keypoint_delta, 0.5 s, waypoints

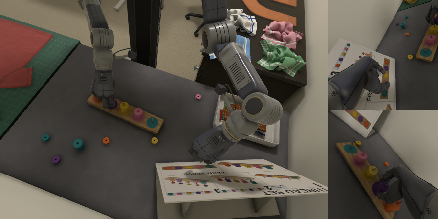R -152 692 420, 0 100 -4, 0 -4 -100, 25, tips 14 25 124, 24 64 126, 6 66 125, -10 43 56, -22 42 51. L 163 593 200, 3 99 10, 84 -8 53, 14, tips 15 -26 125, 15 -67 125, 6 -43 74, -10 -40 66, -21 -39 59. Base. Camera 740, 8 87 49, 100 -9 0

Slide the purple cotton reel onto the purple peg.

R500500500500501525500499475t500487500i500517499m500515500r500497503l500500503 L500500500504499503496500498t500500500i500500500m500500500r500500500l500500500 B500500500
